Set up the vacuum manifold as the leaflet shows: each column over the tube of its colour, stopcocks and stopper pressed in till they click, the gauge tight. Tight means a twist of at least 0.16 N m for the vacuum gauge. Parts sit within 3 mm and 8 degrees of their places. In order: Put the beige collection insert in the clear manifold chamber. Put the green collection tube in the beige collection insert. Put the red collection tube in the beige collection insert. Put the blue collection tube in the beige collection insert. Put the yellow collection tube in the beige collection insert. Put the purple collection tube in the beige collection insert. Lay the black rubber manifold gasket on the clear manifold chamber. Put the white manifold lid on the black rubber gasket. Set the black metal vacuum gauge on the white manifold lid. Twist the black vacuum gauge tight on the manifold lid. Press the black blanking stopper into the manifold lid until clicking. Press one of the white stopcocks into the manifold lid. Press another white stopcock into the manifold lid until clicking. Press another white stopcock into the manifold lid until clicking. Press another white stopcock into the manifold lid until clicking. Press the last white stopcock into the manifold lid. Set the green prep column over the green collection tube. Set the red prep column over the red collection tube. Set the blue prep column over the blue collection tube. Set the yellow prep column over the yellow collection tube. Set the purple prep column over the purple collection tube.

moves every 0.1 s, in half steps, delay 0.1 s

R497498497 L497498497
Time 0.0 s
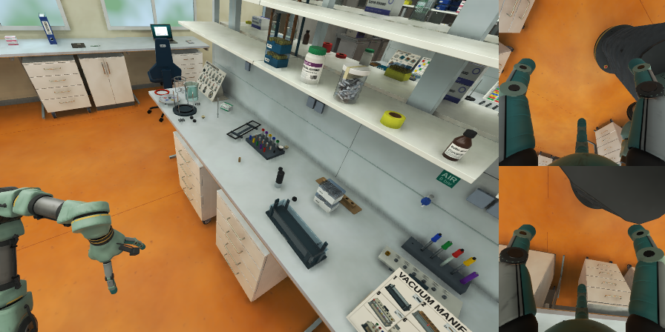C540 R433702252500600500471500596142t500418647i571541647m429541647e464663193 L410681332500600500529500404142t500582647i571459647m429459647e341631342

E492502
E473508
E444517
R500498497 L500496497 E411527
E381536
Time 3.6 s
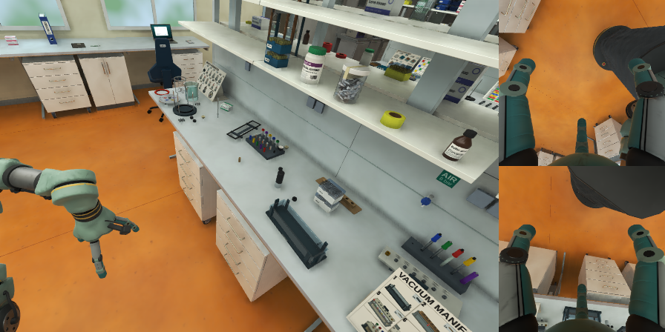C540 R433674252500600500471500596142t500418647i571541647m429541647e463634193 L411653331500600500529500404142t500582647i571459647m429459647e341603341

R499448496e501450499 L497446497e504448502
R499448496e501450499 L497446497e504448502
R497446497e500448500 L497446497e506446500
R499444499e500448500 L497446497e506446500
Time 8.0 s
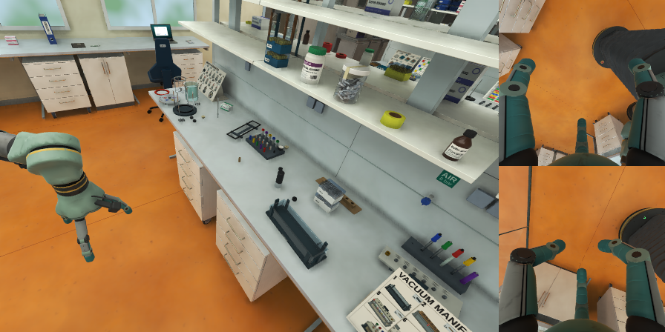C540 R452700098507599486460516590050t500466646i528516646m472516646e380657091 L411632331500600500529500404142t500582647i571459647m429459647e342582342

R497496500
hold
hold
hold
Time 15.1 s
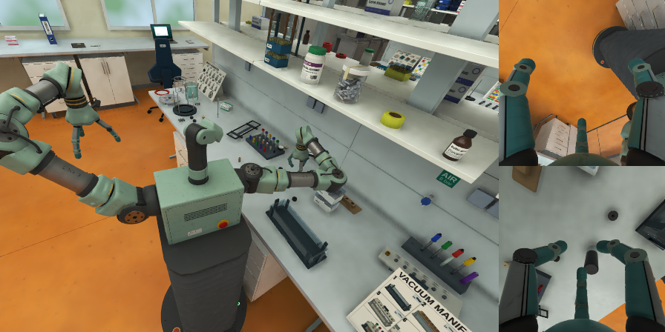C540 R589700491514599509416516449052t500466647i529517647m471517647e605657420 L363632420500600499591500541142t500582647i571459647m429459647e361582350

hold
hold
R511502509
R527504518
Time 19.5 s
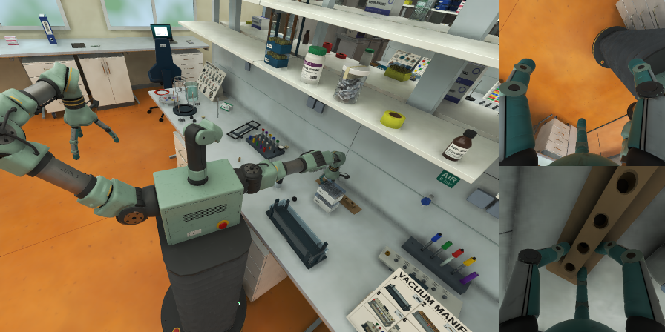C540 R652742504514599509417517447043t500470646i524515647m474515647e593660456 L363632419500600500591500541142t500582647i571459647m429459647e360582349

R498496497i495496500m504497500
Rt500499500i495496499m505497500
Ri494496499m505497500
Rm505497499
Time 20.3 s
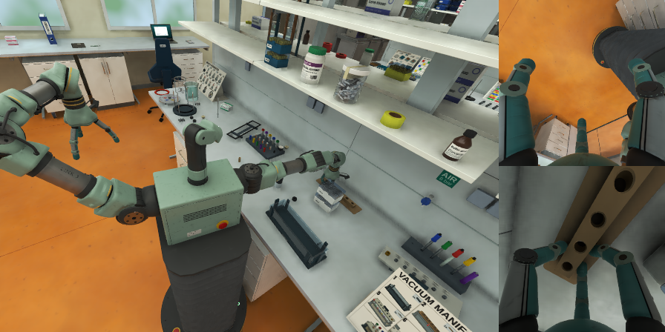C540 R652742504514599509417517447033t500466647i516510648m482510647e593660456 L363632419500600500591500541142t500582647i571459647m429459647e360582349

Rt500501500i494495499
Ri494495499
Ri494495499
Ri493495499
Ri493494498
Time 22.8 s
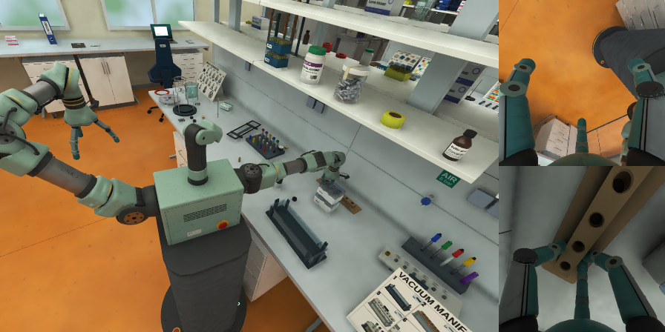C540 R652742504514599509417517447020t500465647i503507646m490507644e594660455 L363632419500600500591500541142t500582647i571459647m429459647e360582349

R486496500500498500500
R472496502500492500500i495487494m502495498
R452496509500486500500
R443496513502482499500e526494450
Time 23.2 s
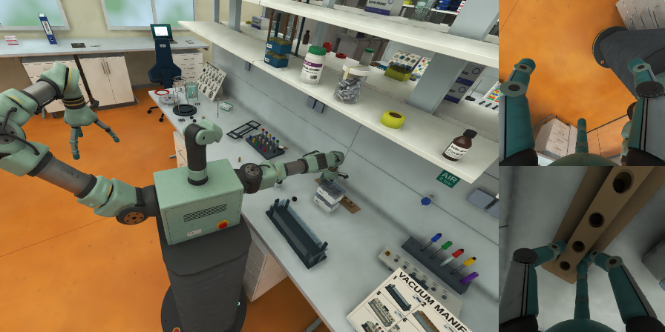C540 R648742505514599509419516444020t500465647i503507646m489506644e596659450 L363632420500600500591500541142t500582647i571459647m429459647e360582349

R437494517502480499500
R434494517500480500500t500514496i496487495m501495499
R431494516500478500500
R433494515500478500500
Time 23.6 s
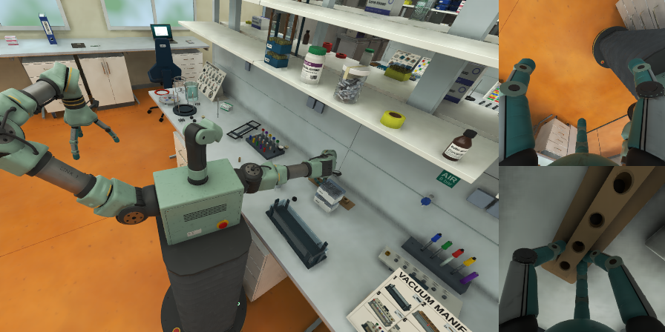C540 R637742508513599511427517434020t500465647i503507646m489506644e599658443 L363632420500600500591500541142t500582647i571459647m429459647e360582350

R433494515502478499500
R434494514502480499500
R433496515501480502500 L499498496
R433496515501480502500
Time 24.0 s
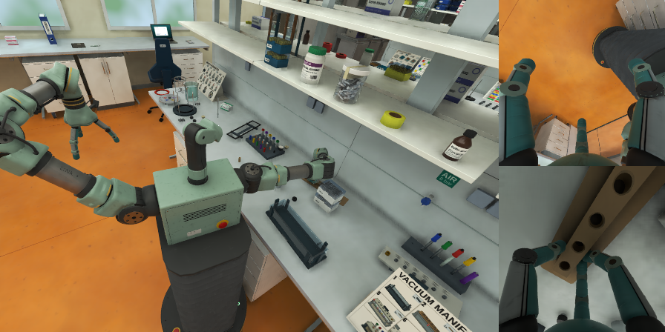C540 R625742511512598513436517425020t500465647i503507646m489506644e600658441 L363632419500600500591500541142t500582647i571459647m429459647e360582349

R433496515500478500500
R435496516502478499500
R443494513500482500500
R455494509500486500500
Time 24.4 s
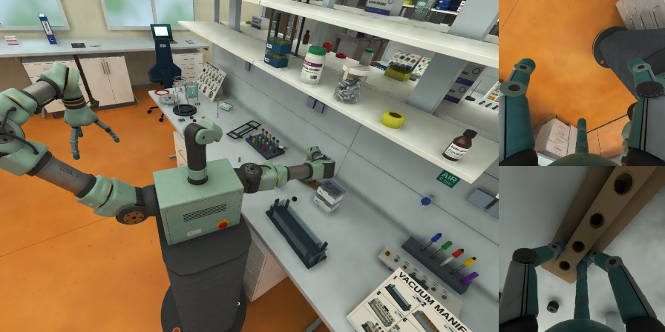C540 R614742515510598515446518418020t500465647i503507646m489506644e600657441 L363632420500600500591500541142t500582647i571459647m429459647e360582350

R473496504
hold
Ri497487495m501494498
hold
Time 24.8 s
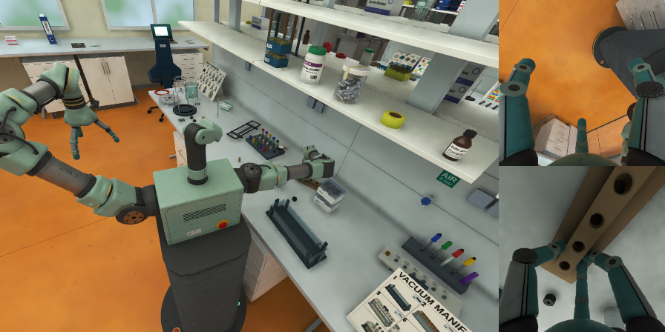C540 R611742515509599514448517416020t500465647i503506646m489506644e600657442 L363632420500600500591500541142t500582647i571459647m429459647e360582349

hold
Rt500507498i498495498m500497499
Rt500501500i499500500m500500501
Rt500498500i501501500m499501500
Rt500497500i503501500m497501500
Rt500497500i504501500m496502500
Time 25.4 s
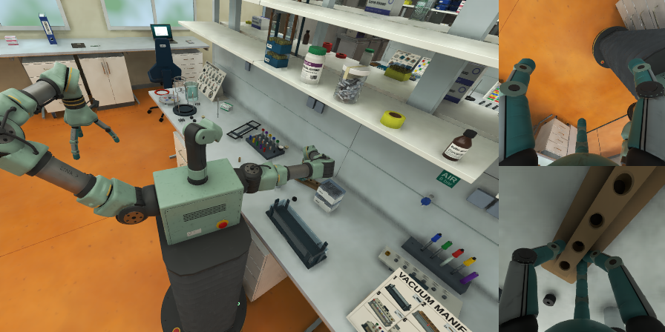C540 R611742515509599514448517416024t500463647i504508646m488507645e600657442 L363632420500600500591500541142t500582647i571459647m429459647e360582349

Rt500494500i512505500m488506501
Rt500487499i526512500m480512501
Rt500490499i527512500m482511501
Rt500497499m488507501
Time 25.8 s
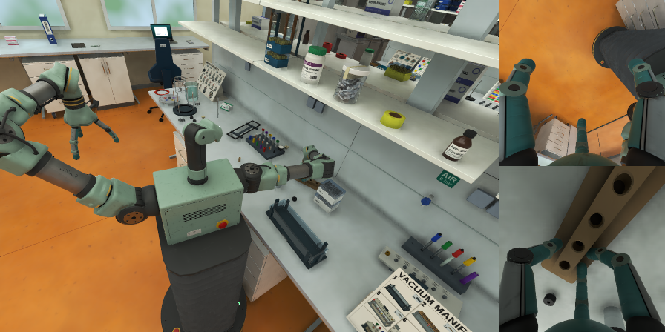C540 R611742515509598515448517416053t500453647i520515647m474515646e600657442 L363632420500600500591500541142t500582647i571459647m429459647e360582349

Rt500503500i510504500m494503501
R501490494t500506500i504501500
R509482492t500506500
R524472481497500502500t500505500m499501500
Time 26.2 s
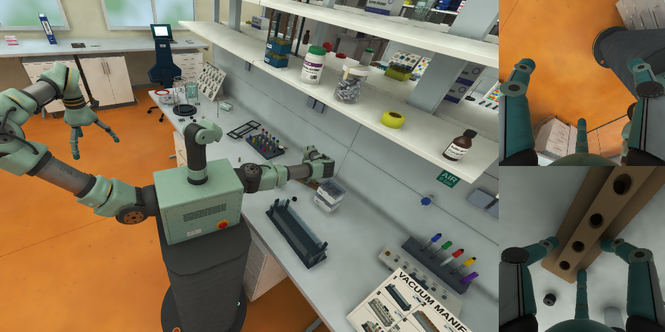C540 R611742515509598515448517416067t500455647i535521646m465520647e600657441 L363632420500600500591500541142t500582647i571459647m429459647e360582349

R543466470492502506500
R559464462485504510500
R568468458482506513500
R561474462482506513500
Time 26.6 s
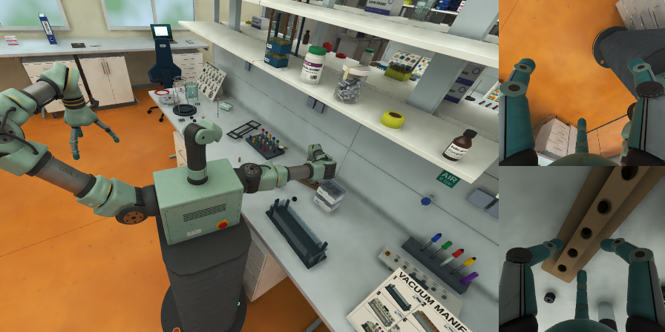C540 R619736510506599509447510416066t500459647i535521646m465521647e601656440 L363632419500600500591500541142t500582647i571459647m429459647e360582349

R547480473487506509500
R526486482492504506500
R512490489
hold
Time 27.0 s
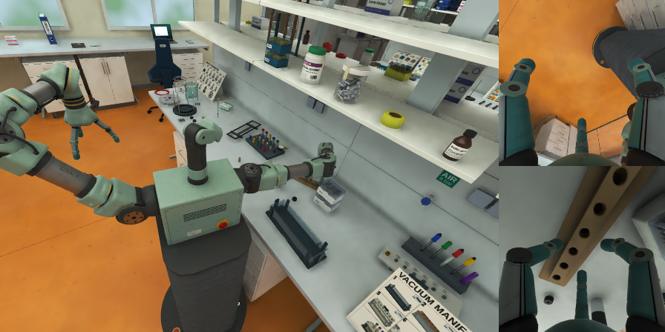C540 R627734506500600501444501417066t500459647i535521646m465521647e600656443 L363632420500600500591500541142t500582647i571459647m429459647e360582350

hold
hold
hold
R499498498
R499500498
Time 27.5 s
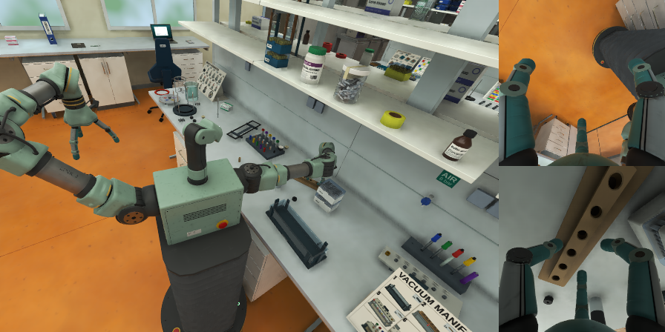C540 R627733505500600501444501417066t500459647i535521646m465521647e600656443 L363632419500600500591500541142t500582647i571459647m429459647e360582350

R499512498
R499526498
R499536498498500501500
R499536498
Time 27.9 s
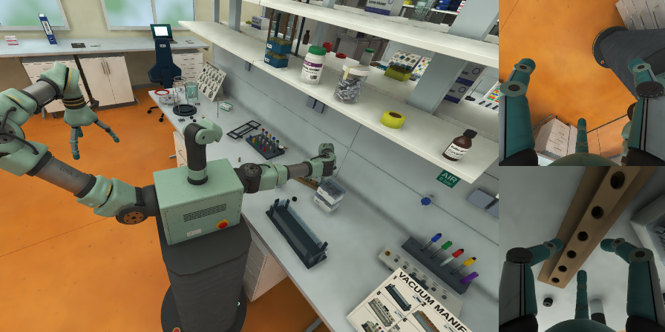C540 R627737506500600501444501417066t500459647i535521646m465521647e599656445 L363632420500600500591500541142t500582647i571459647m429459647e360582350

R499524498
hold
hold
R499496496t500504500i497498500m504498500
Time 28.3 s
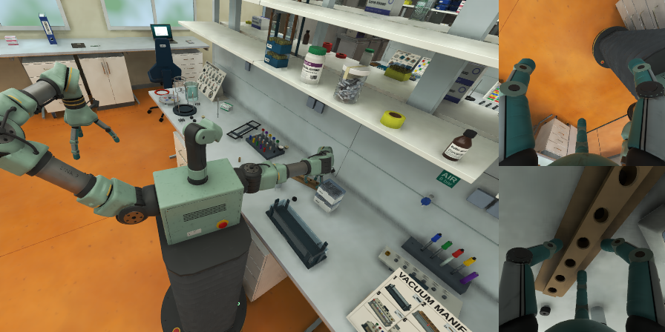C540 R627741506499600500444500417066t500459647i535521646m465521647e598657447 L363632420500600500591500541142t500582647i571459647m429459647e360582349

Rt500505500i496497500m504497500
Rt500505500m504497500
Rt500505500i496498500m505497500
Rt500505500i496498500m505498500
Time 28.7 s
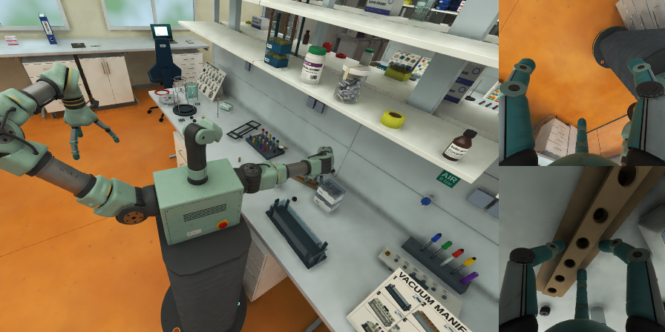C540 R627741505500600500444500417056t500464647i531518646m468518647e598657447 L363632419500600500591500541142t500582647i571459647m429459647e360582349

Rt500505500i496498500m505498500
Rt500502500i496498500m505497500
Rt500499500i496498500m505497500
Ri496498500m505497500
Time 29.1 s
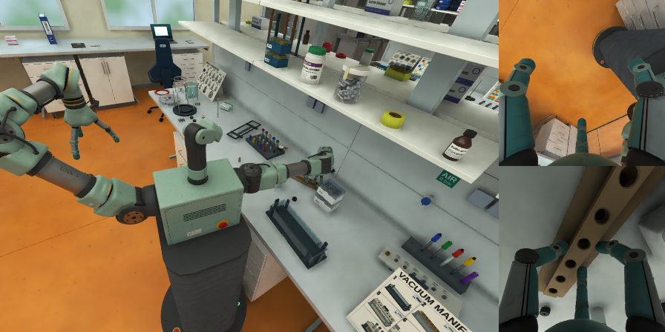C540 R627741506500600500444500417046t500468647i527516646m474515647e598657447 L363632420500600500591500541142t500582647i571459647m429459647e360582349

Ri496498500m505497500
Ri496498500m505497500
Ri496497500m505497500
Ri496497500m505497500
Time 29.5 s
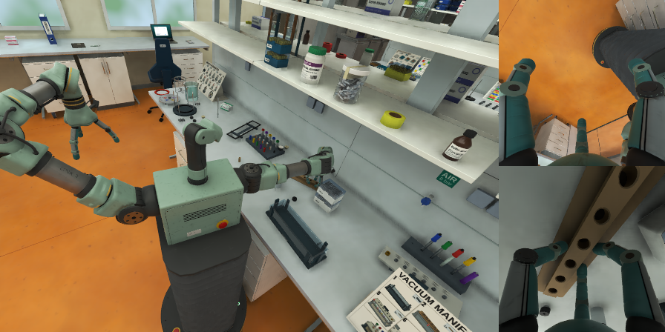C540 R627741506500600500444500417039t500467647i522513646m480512647e598657447 L363632420500600500591500541142t500582647i571459647m429459647e360582349

Ri496497500m505497499
Ri496498500m500499499
Ri496498500
Ri496497500
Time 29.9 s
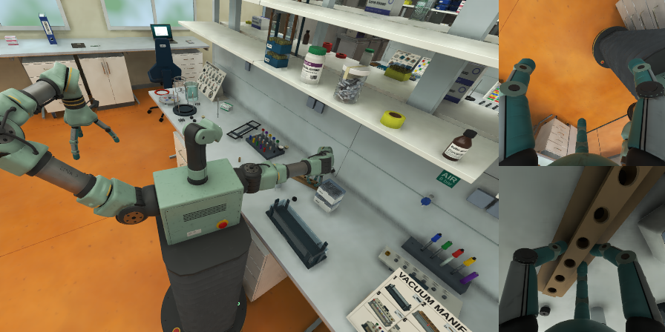C540 R627741505500600500444500417034t500466647i518511647m482511647e598657447 L363632420500600500591500541142t500582647i571459647m429459647e360582350

Ri496497500
Ri495497500
Rt500504499i496497498m503498499
Rt500508498i492494495m508495497
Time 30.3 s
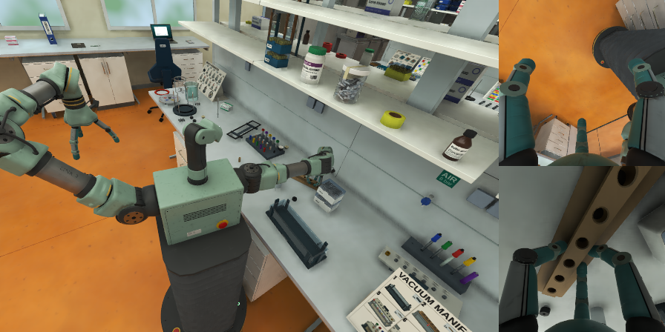C540 R627741505500600500444500417032t500466647i514509647m482510646e598657447 L363632420500600500591500541142t500582647i571459647m429459647e360582350

Rt500512497i488492492m513493494
Rt500512496i489492493m511493494
Rt500513496i491491494m508493495
Rt500513496i494491496m504493497
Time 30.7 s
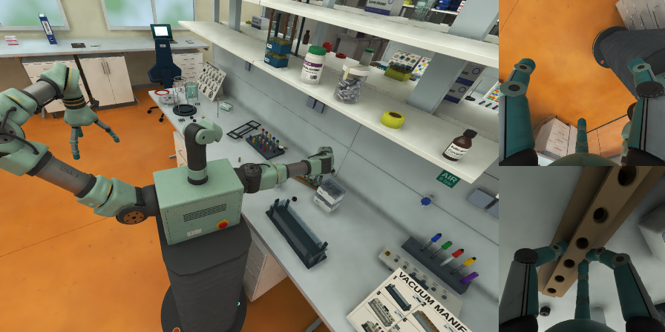C540 R627741506500600500444500417023t500468646i509509645m489509644e598657447 L363632420500600500591500541142t500582647i571459647m429459647e360582350

Rt500512496
Ri495490496m504492497
hold
R498494497
R498480497e502508492
R498460497t500513496i496490496m503492497e507504483
R499428498
